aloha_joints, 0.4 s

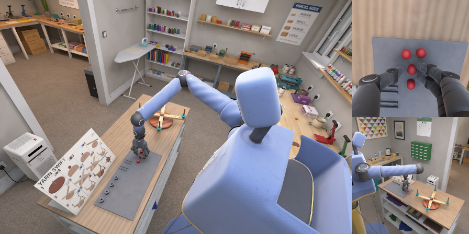R joints 91 21 -115 108 -66 -7 -25, 653 -27 42, 0 -1 -100, -94 -34 1, 31, tips 0 -27 177, 15 26 178, -15 26 178. Torso joints 843. Base. Camera 89 475 1093, 40 -65 -65, -78 -61 13
[1.588, 0.371, -2.015, 1.877, -1.158, -0.114, -0.438, 0.20, 0.000, -0.027, 0.177, 0.015, 0.026, 0.178, -0.015, 0.026, 0.178, 0.843, 0.000, 0.000, 0.000]

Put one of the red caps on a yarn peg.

[1.570, 0.373, -2.020, 1.867, -1.141, -0.132, -0.452, 0.20, 0.000, -0.028, 0.176, 0.015, 0.025, 0.178, -0.015, 0.026, 0.178, 0.843, 0.000, 0.000, 0.000]
